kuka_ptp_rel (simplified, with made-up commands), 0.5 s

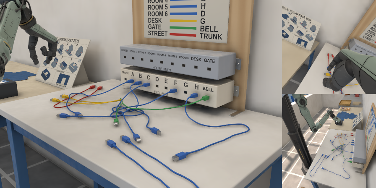R joints -23 5 123 -19 -98 48, 547 149 172, 4 21 -98, 87 -49 -7, 15, tips 20 32 148, 20 80 150, 8 52 89, -13 49 79. Torso joints 757. Base. Camera -448 -673 366, 90 35 -27, 36 -93 -2

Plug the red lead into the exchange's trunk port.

PTP_REL {A1 -0.20, A2 -0.02, A3 -0.01, A4 -0.09, A5 -0.04, A6 0.16}
GRIP(15.5)
SET_base({forward 0.0, left 0.0, turn_left -2.23})
